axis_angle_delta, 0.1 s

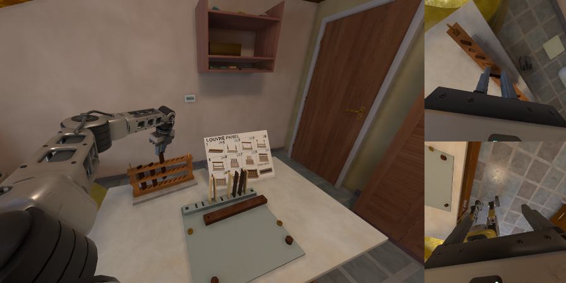R 320 -220 411, 0 0 -100, 0 -100 0, 110. L 431 652 239, -7 34 -94, 98 18 -1, 24. Base. Head 39 25. Camera 112 58 584, 70 57 -42, 63 -78 0

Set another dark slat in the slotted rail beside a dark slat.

right position: 0.0 0.0 0.0
left position: 0.0 0.0 -1.9; rotation: -0.47 -0.87 -0.15 0.1; gripper: 1.7
base: 0.0 0.0 0.0
